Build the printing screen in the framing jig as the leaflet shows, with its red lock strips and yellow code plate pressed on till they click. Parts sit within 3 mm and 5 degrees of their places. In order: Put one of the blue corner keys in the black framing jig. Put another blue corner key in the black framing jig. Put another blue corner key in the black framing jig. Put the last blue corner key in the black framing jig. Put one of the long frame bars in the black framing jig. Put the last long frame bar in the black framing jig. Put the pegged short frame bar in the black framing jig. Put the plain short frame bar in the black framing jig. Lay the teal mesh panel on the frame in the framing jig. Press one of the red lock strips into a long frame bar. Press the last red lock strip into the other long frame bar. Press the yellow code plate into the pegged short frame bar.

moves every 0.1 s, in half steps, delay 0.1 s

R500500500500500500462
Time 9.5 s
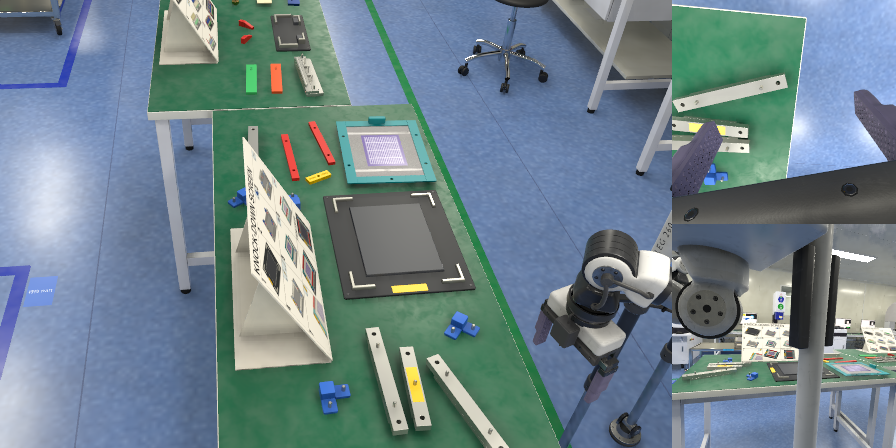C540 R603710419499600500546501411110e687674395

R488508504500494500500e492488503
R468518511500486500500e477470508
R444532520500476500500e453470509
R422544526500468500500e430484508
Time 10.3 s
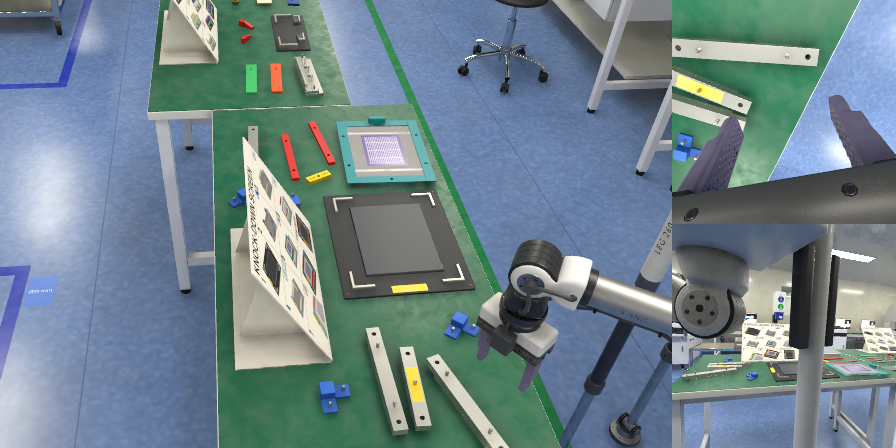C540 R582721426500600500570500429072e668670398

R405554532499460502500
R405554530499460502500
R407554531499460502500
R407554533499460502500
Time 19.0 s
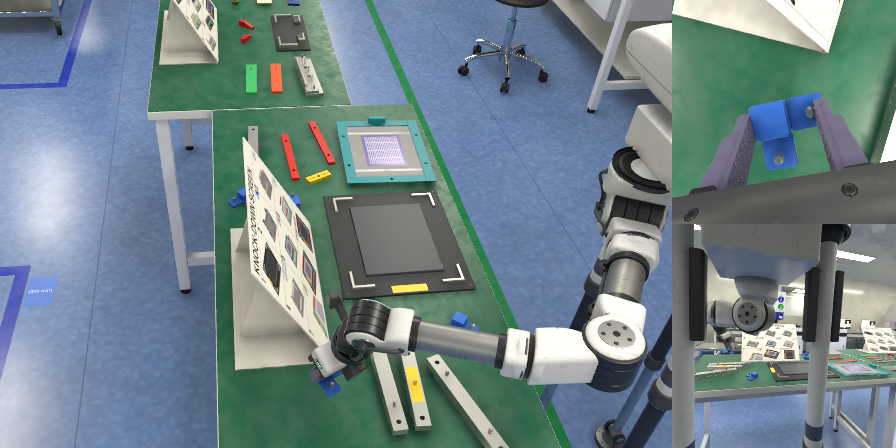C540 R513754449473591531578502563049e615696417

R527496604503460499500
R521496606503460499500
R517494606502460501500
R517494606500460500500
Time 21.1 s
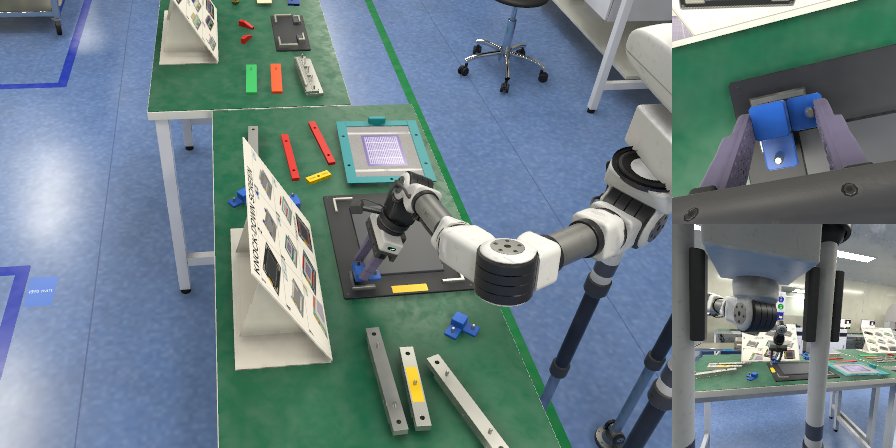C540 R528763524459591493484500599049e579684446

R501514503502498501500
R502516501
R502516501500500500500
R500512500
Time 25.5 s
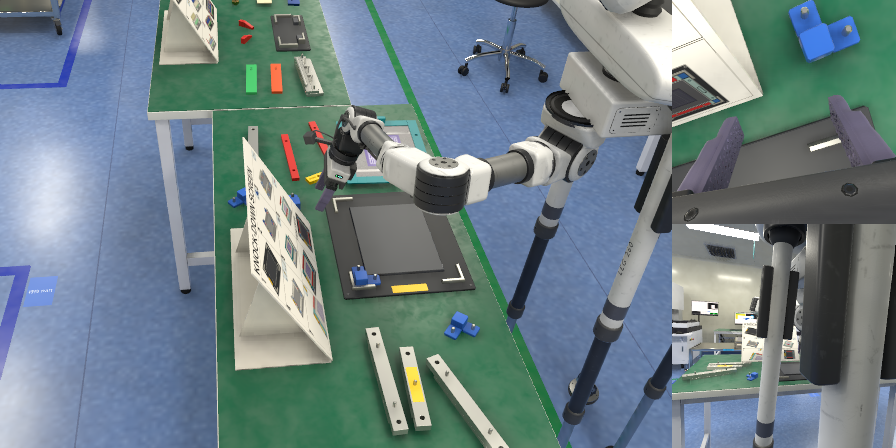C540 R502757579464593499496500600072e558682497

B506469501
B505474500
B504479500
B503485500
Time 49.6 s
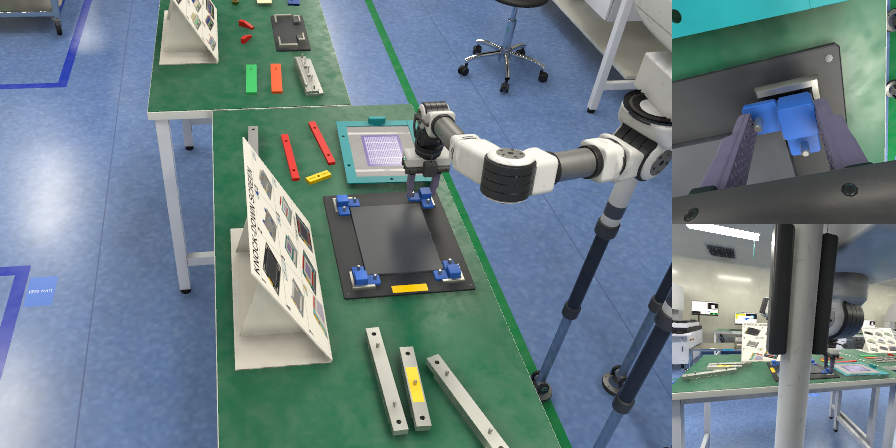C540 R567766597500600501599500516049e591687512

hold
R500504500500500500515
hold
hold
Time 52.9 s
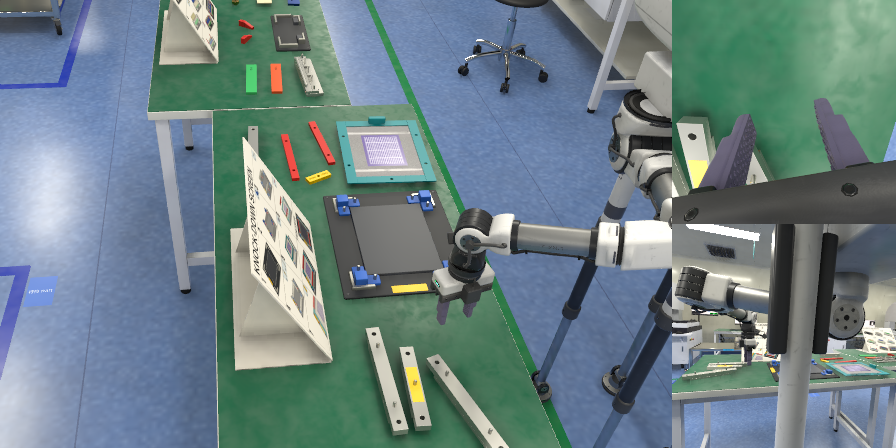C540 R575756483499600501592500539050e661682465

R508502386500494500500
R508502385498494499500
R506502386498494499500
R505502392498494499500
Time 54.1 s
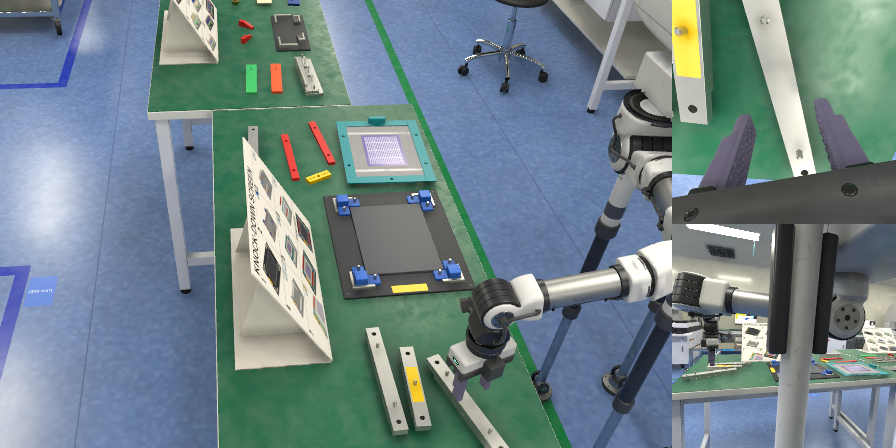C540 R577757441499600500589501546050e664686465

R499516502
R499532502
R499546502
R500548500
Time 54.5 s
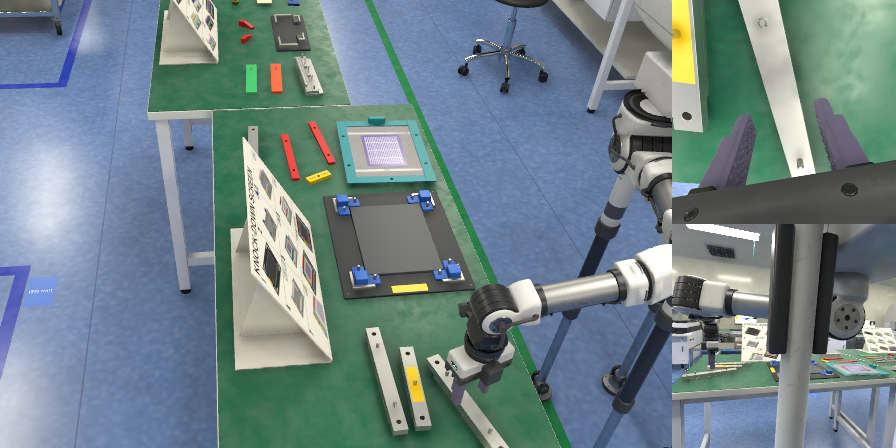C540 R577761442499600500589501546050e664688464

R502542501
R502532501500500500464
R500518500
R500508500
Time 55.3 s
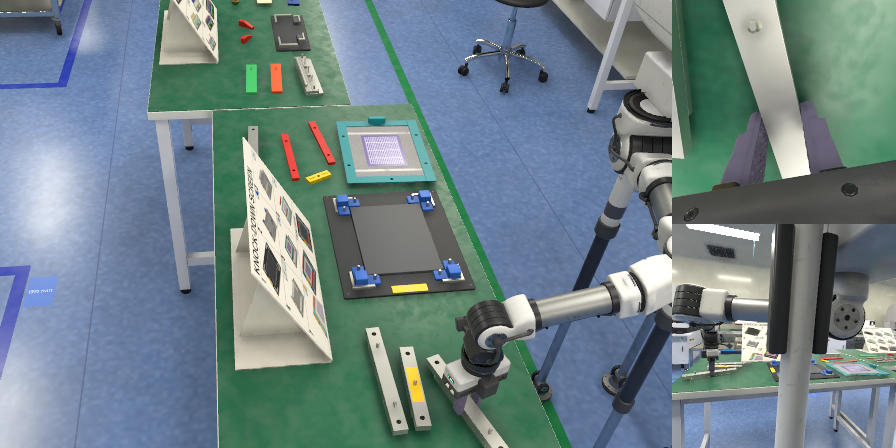C540 R577770442499600500589501546027e663692464

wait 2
R500480500
R499458502
R499430517500502500500
R500418537502506501500
R499432566500508500500
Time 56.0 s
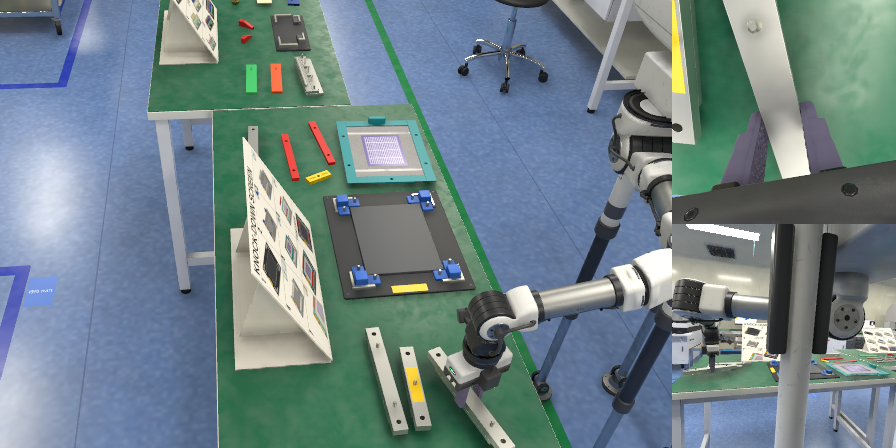C540 R577763443499600500589501546027e664688464

R498460594500508500500
R498484610500508500500
R499494612503508499500
R499498612503508499500e493496501
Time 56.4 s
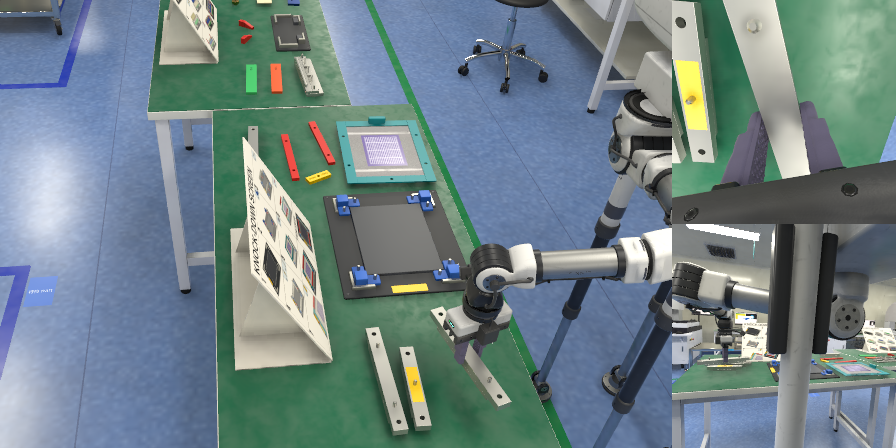C540 R577753461499600500591501541027e667681465

R497500613500508500500
R497500613500508500500
R499498614502508501500
R499498614502508501500
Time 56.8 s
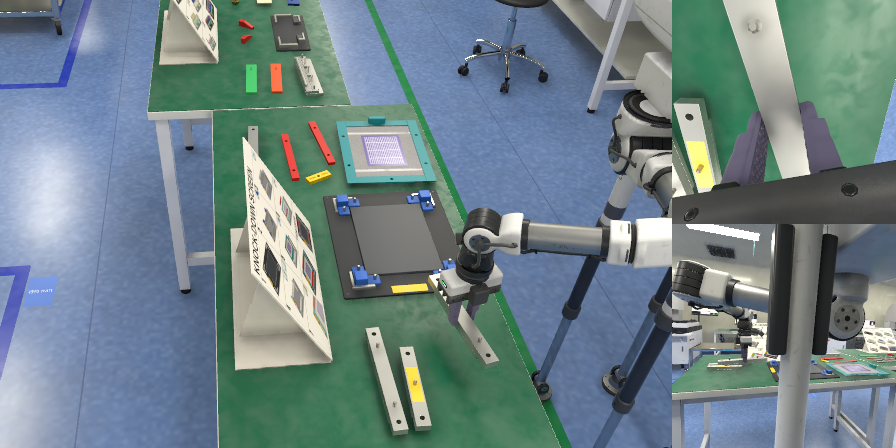C540 R577753484499600500594501535027e664679466

R499498614500508500500
R499498614500508500500
R499498612500508500500
R498498611502508501500
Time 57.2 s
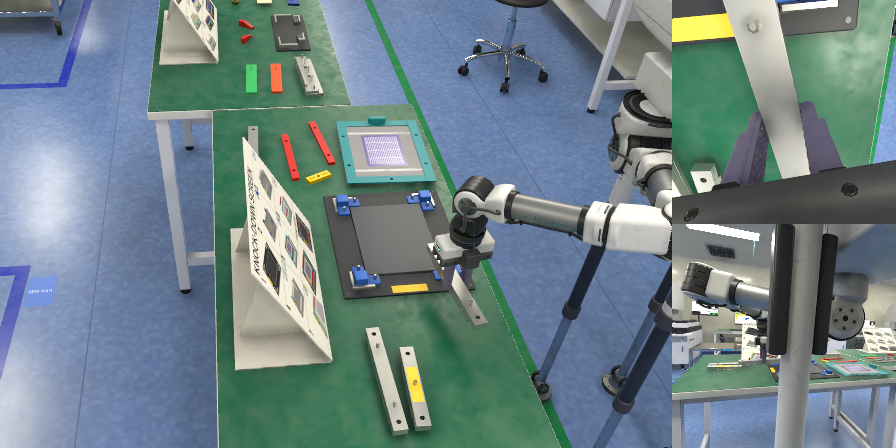C540 R577753508499600500595501530027e655677467

R497498613503508499500
R499500614501508498500
R499500612500508500500
R499498612500508500500
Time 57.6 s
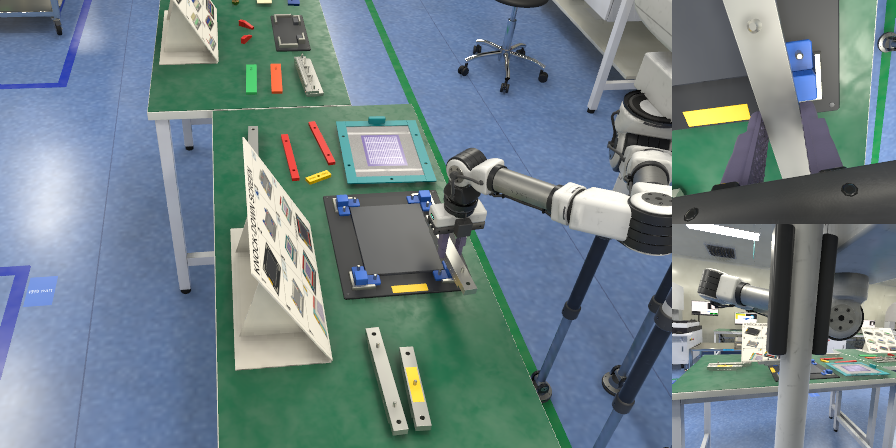C540 R576753532500600500597500525027e641676471

R498500611502508501500
R499514608500508500500
R499530597500506500500
R499540566500506500500
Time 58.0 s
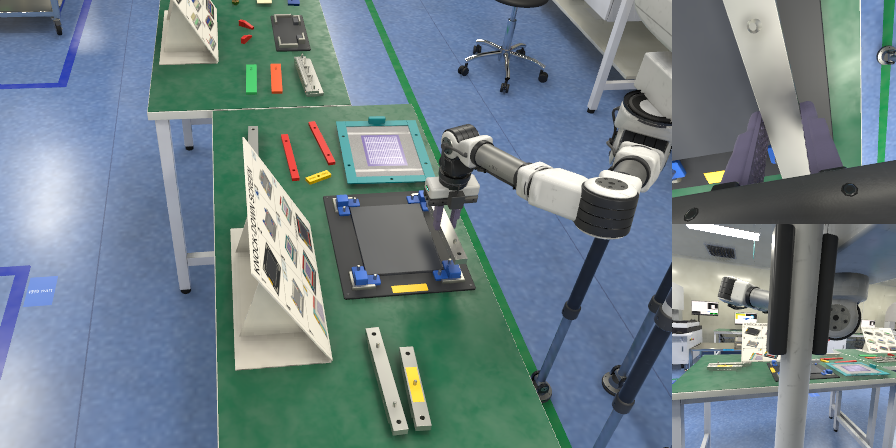C540 R576754555500600500598500519027e623676480

R500540532502504501500
R500526511
hold
hold
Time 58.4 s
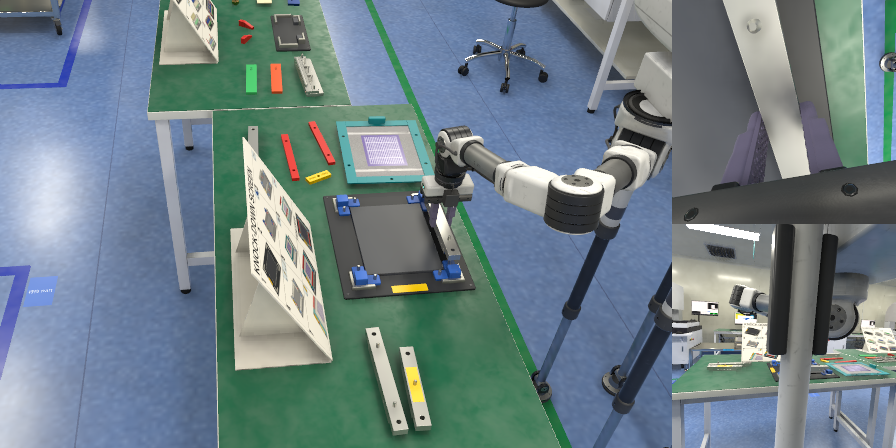C540 R576762564500600501599500516027e614681485

hold
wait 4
R498504499
R498508499500502500500
R498514499
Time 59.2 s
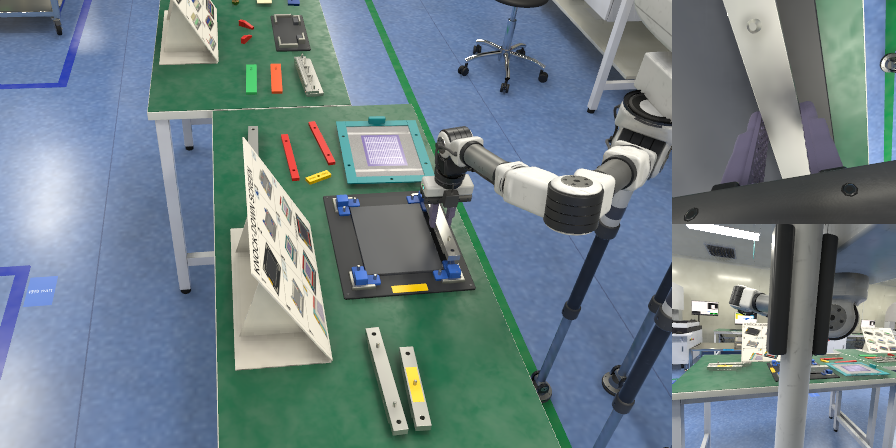C540 R576762564500600501599500516027e614681485

R501516498
R500516500
R500514500
R500514500
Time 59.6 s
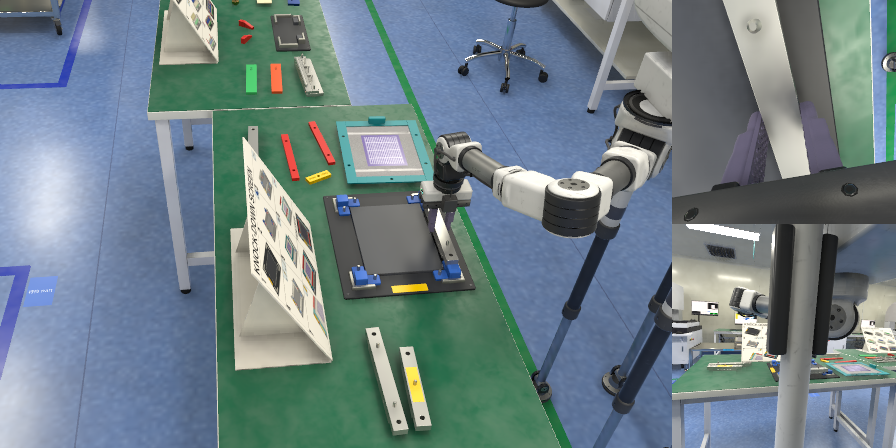C540 R575765564500600501599500515027e614683485

R500512500
R500508500
R500504500500500500515
hold
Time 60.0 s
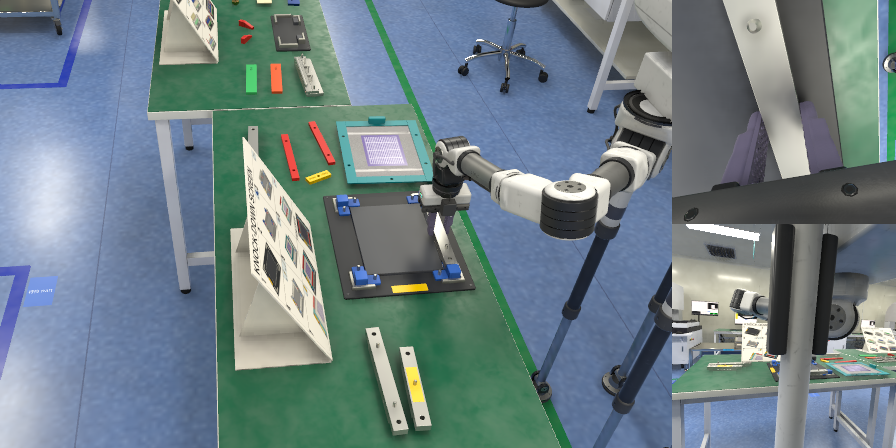C540 R575768564500600501599500516027e613684486

R500500500500500500500
hold
hold
hold
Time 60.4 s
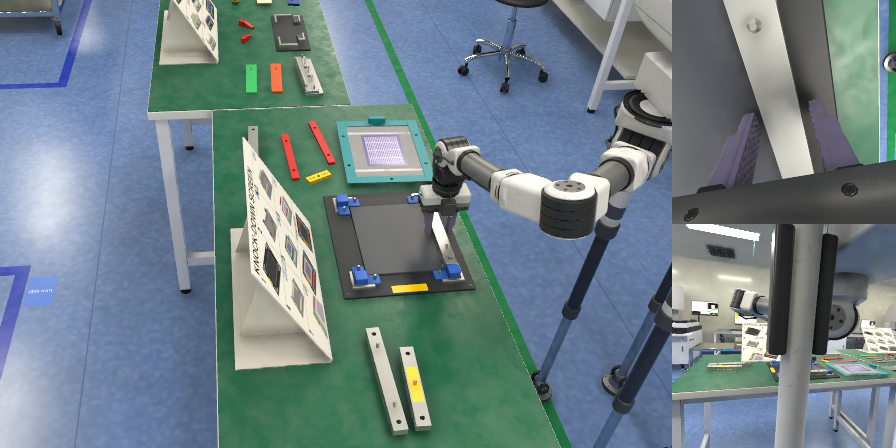C540 R575768564500600500599500516042e613684486

hold
hold
R502482501
R501460498500500500508e512484492
R494440482e523474486
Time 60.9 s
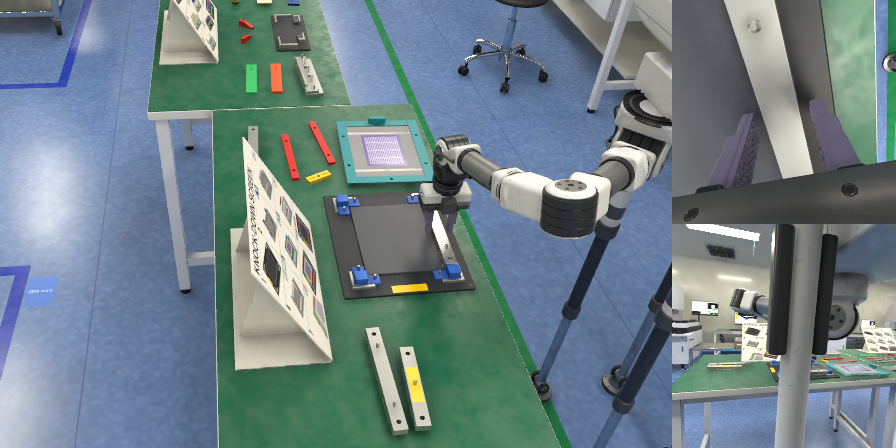C540 R575766564500600501599500516042e613683486

R485434462
R476448432500498500500
R470470410
R466490398
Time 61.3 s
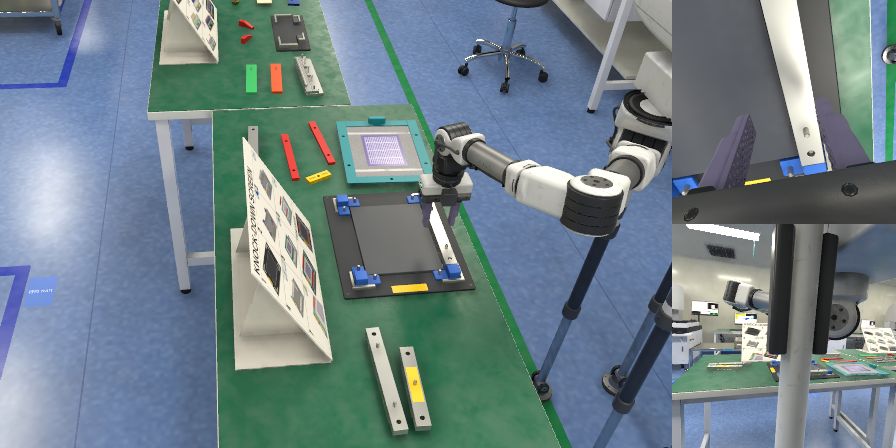C540 R572754554499600501599501516050e620678482

R465498395
R463504394
R463504394
R463504394500498500500
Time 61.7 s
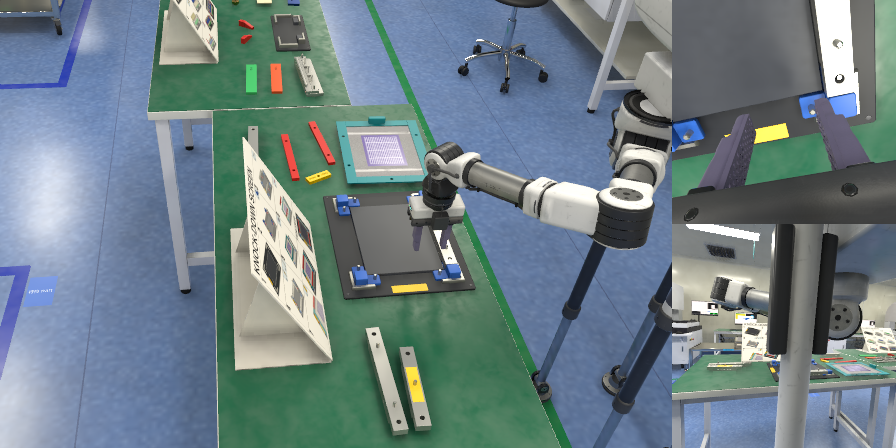C540 R565754532499600501599500516050e631678475

R465504395
R466504393
R465506395
R465506395497498501500
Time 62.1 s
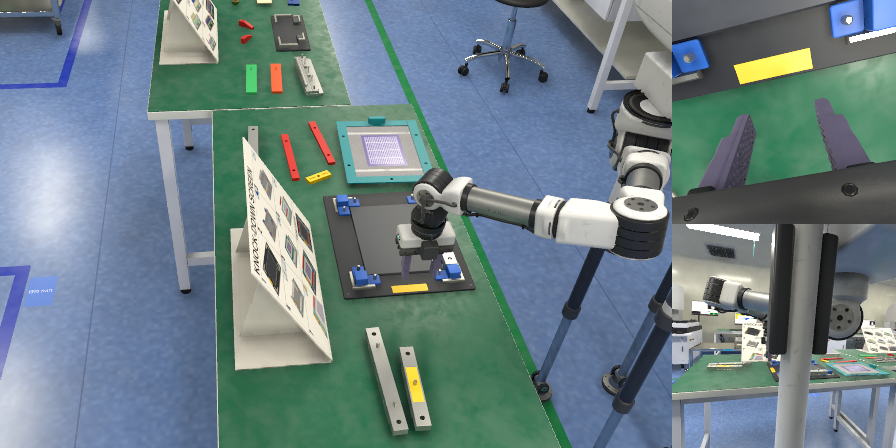C540 R557754509499600501599500517050e638681472

R463504394
R463504394
R465504395
R464506397500498500500
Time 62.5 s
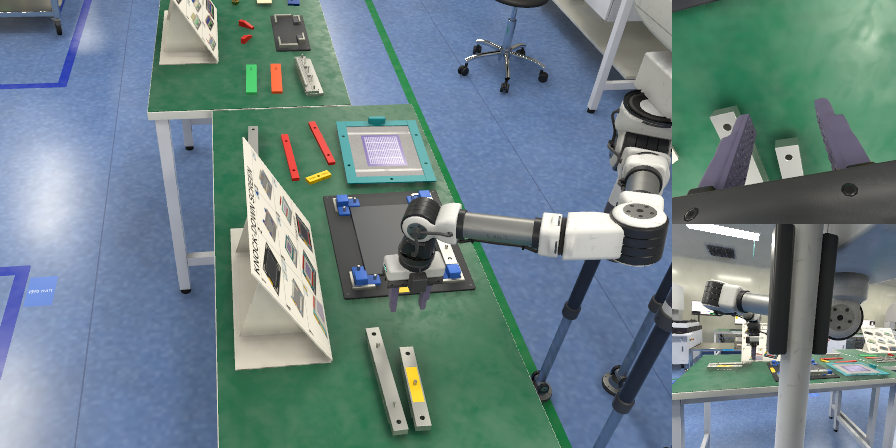C540 R550756487499600500598501518050e638683471

R463504396
R464504397
R467504402
R472504420
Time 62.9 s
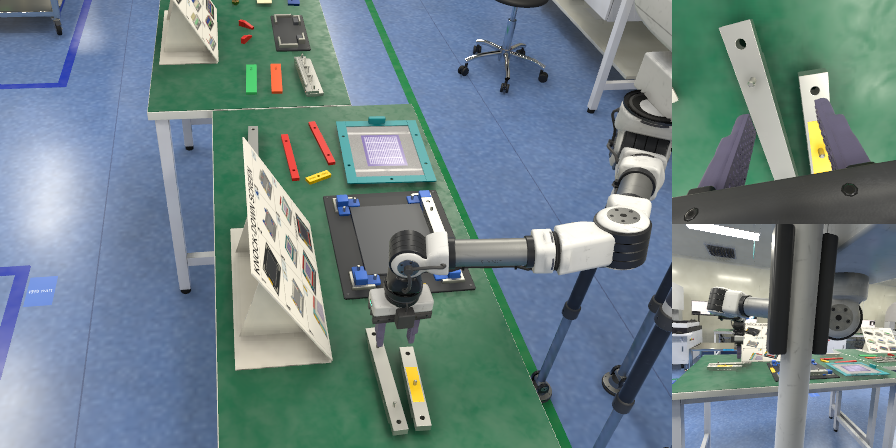C540 R543756466499600501598500519050e633687473

R480502444
R488502471
hold
hold
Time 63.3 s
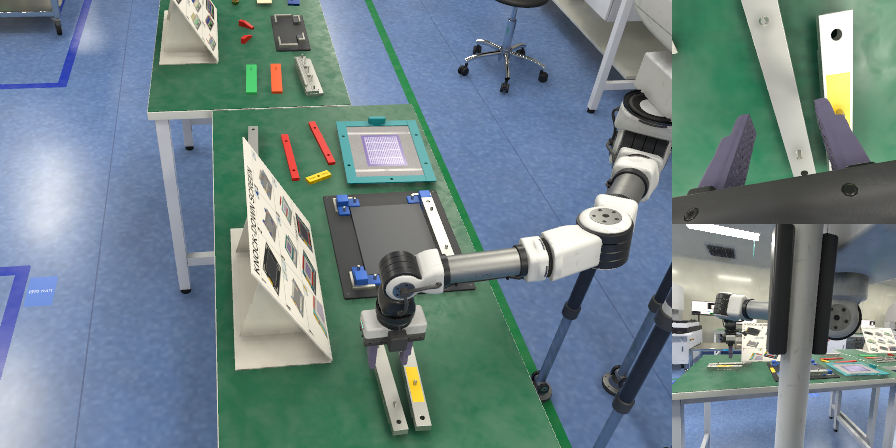C540 R539757455499600501598501519050e627690475

hold
R500516500498498499497
R500532500
R501546503
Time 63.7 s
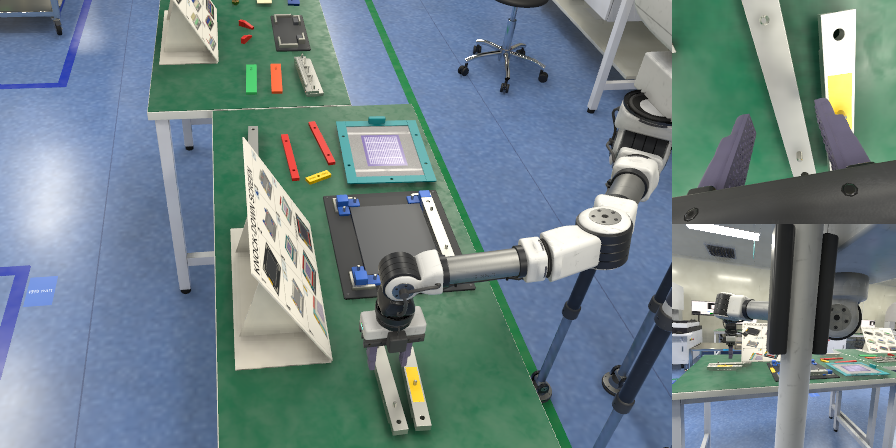C540 R539759455499600500598501520050e627690475

R501548503
R502544501
R500534500499500502467
R500520500
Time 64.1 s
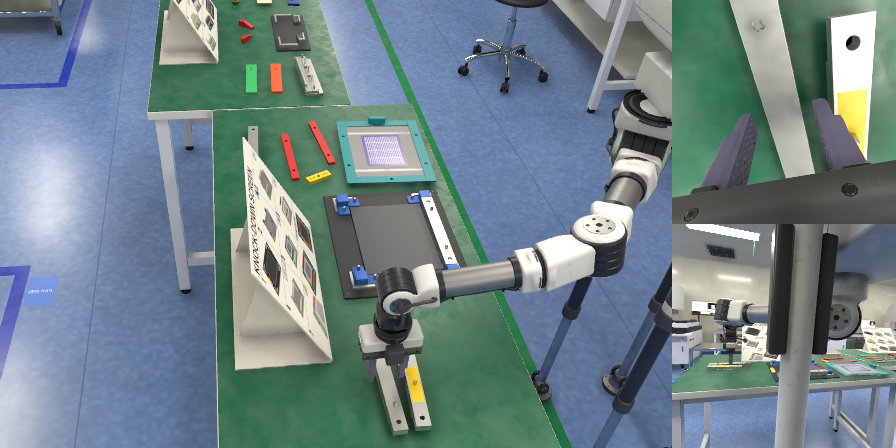C540 R540768456499600500598501520040e627695475

hold
hold
R500484500
R499462502
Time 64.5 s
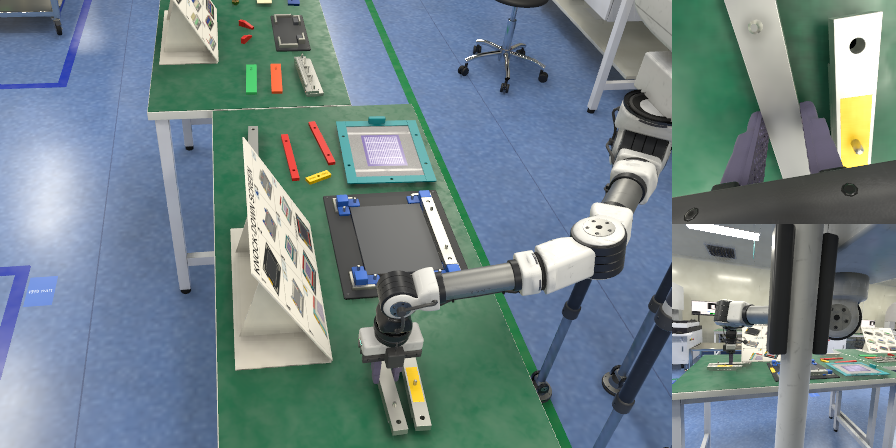C540 R540769456499600500598501520027e627696475

R496432509
R496416524
R491422553
R488442577
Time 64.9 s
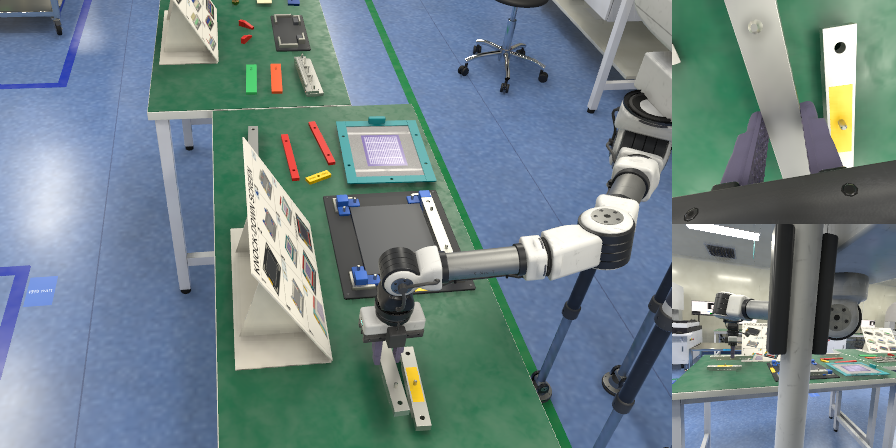C540 R539756459499600499598502520027e628690475

R482470596501502498500
R484488603
R482498607
R483498605
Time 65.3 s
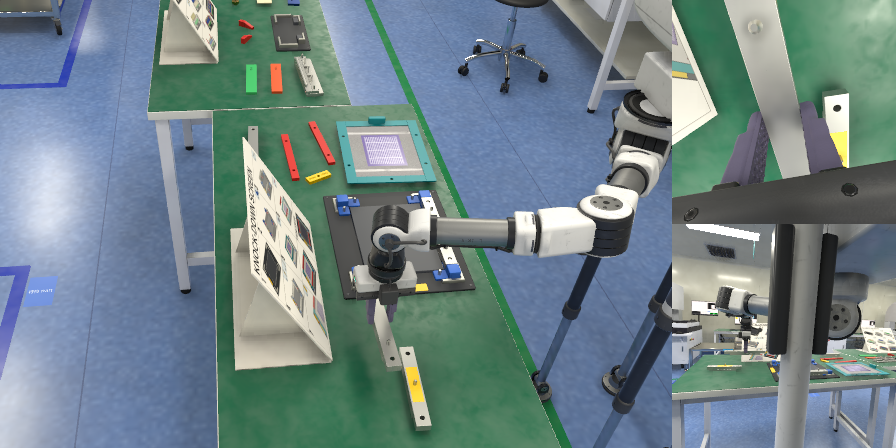C540 R536750479499600499598501519027e626684477

R482498607502502501500
R482498607
R482500607
R482500607
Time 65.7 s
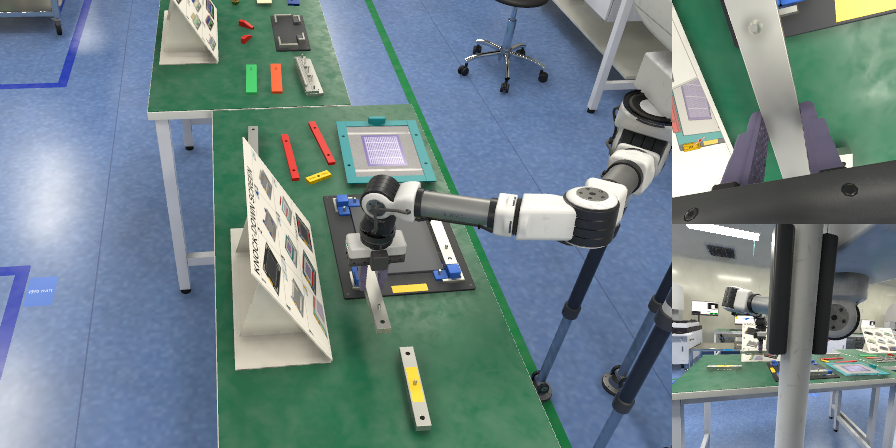C540 R532750501499600500598501518027e620683480

R482498607
R482498607500502500500
R485498606
R485498606
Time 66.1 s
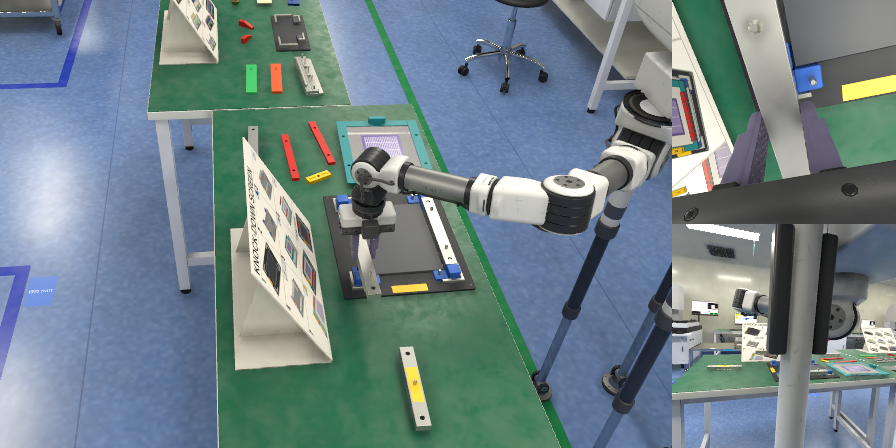C540 R528750524500600500598500518027e612682487

R483500605502502501500
R481504605
R484522597
R487542583
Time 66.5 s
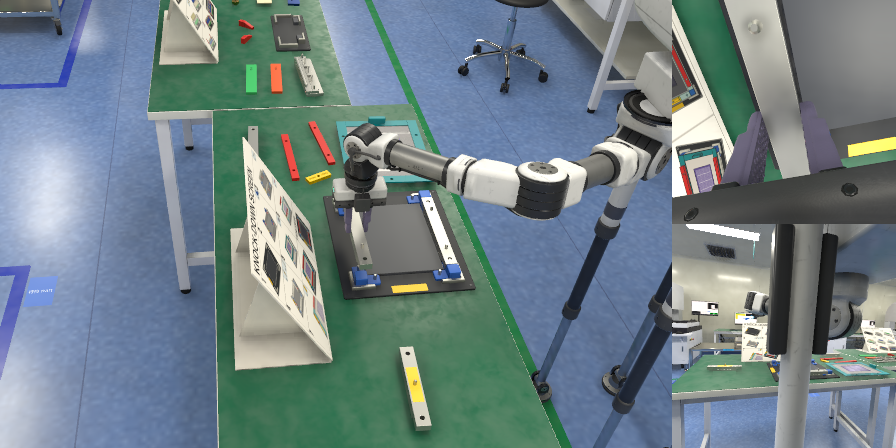C540 R524751546499600501599500517027e602683497

R492550551
R495544522
R500526506
R501508503500502500500
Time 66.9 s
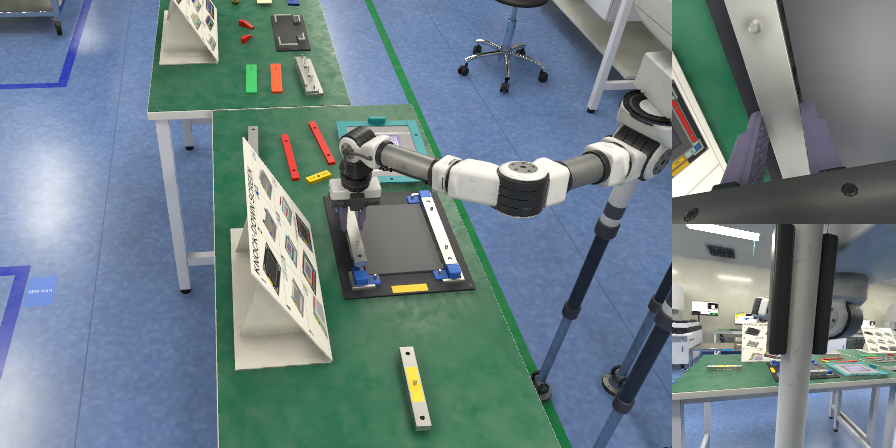C540 R523761555500600501599500517027e596688504

hold
hold
R501502498
R501508498
R500514500
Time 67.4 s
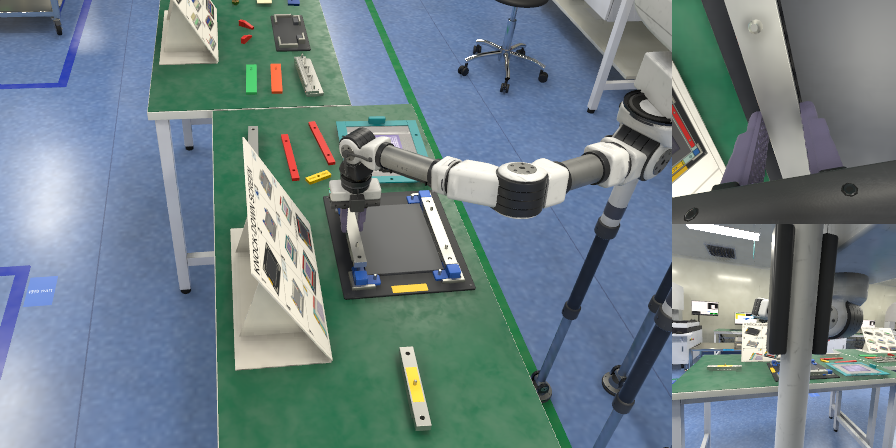C540 R523761555500600501599500516027e596688504

R500516500
R500516500
R500514500
R500512500
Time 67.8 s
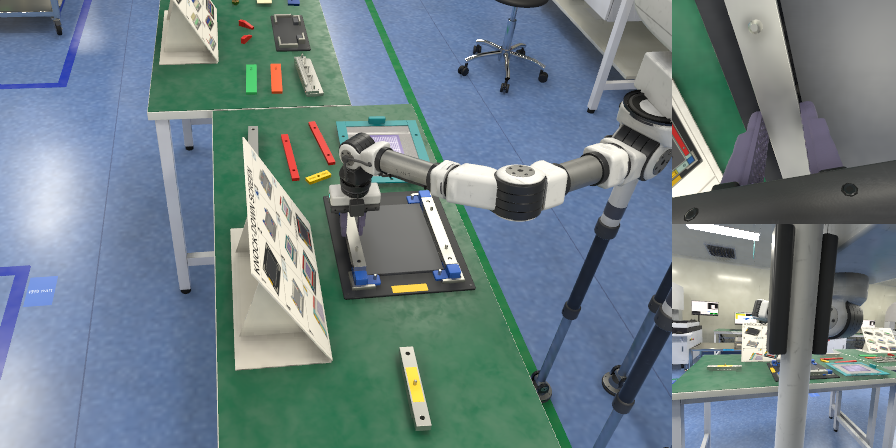C540 R523765555500600501599500516027e596690504

R500510500
R500508500
R500506500500500500515
R500502500
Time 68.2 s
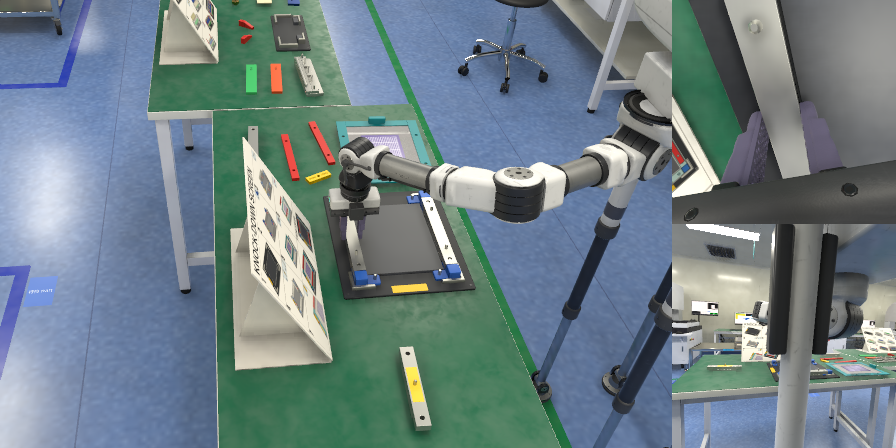C540 R523767555500600501599500516027e595691505

hold
hold
hold
hold
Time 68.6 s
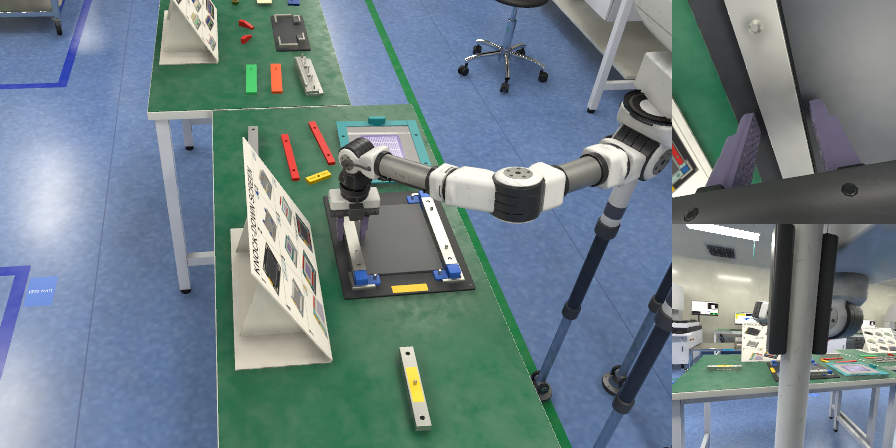C540 R523768555500600501599500516042e595692505

R500480500
R502458496500500500508
R505438476
R513434453
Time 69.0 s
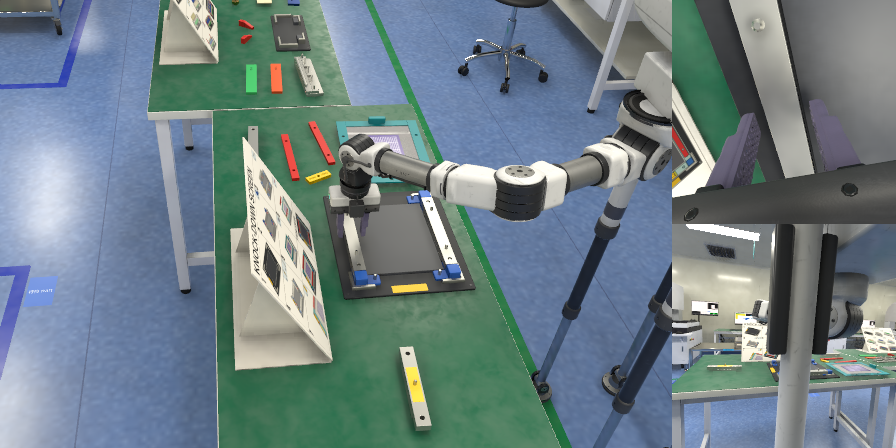C540 R523764555500600501599500516042e596689504

R523452423
R529476402
R532494390500502500500
R533500388
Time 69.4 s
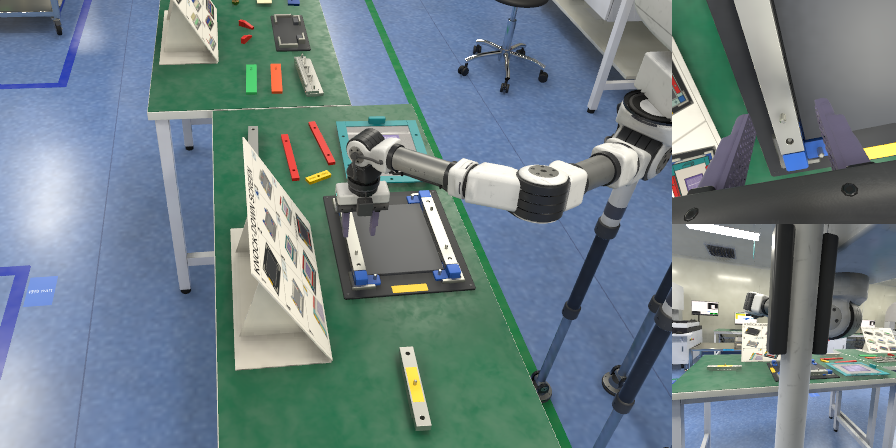C540 R527754540499600501599501516050e604684494

R533504388
R531506387
R531506387498502499500
R533506388
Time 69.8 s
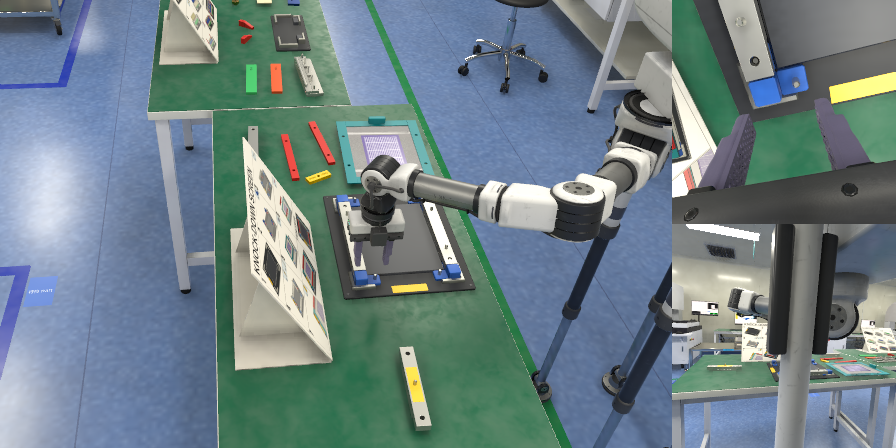C540 R534754517499600501599501515050e617683483

R533506388
R533508388501502498500
R533508388
R533508388
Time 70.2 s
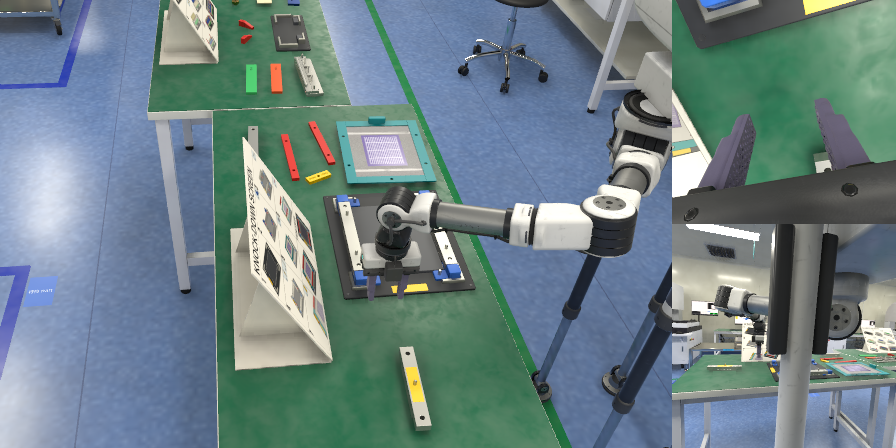C540 R541755494499600500599501513050e628684475

R531506387
R530506389
R532506390500502500500
R531506394
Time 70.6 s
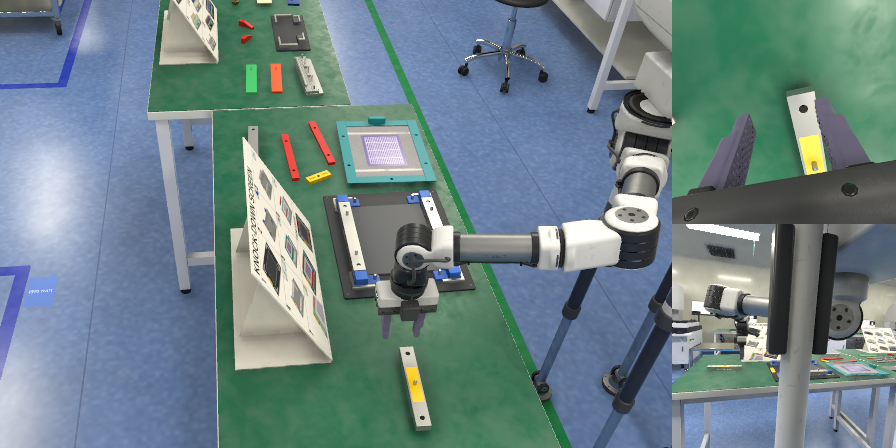C540 R547757470499600500599500513050e637686471

R525506413
R519504438
R508502469
hold
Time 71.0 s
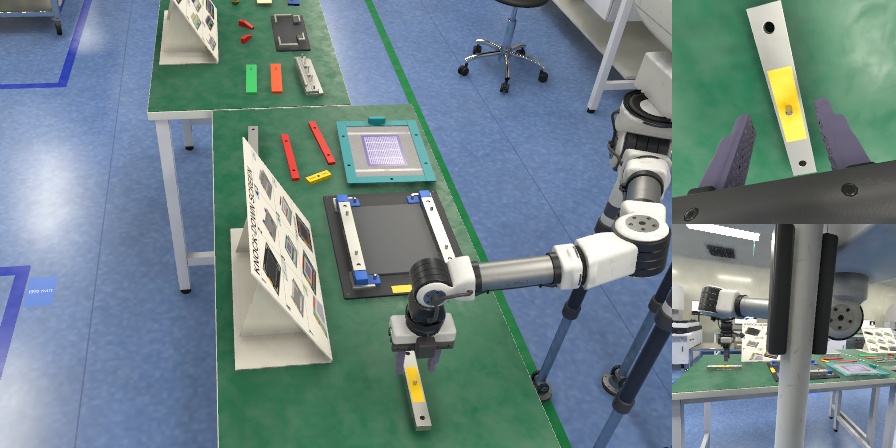C540 R553758452499600501599501512050e641688469

hold
hold
hold
R502514501
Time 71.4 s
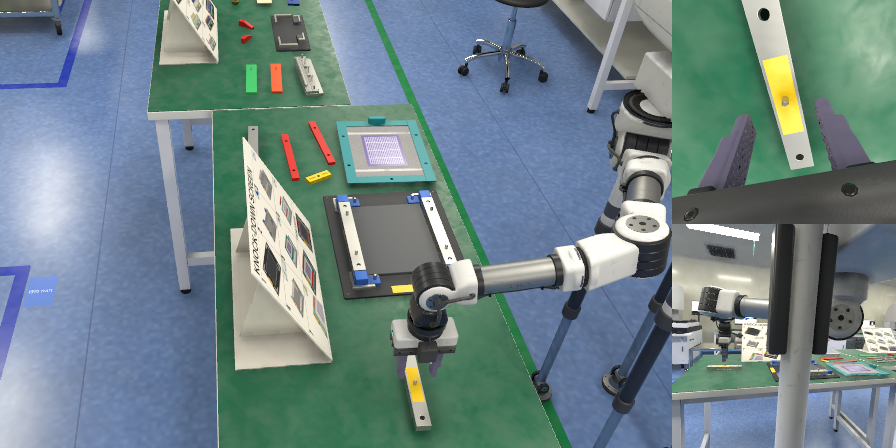C540 R553758451499600500599501512050e641688469

R502530501499500502500
R502542501
R502544501
R499538502
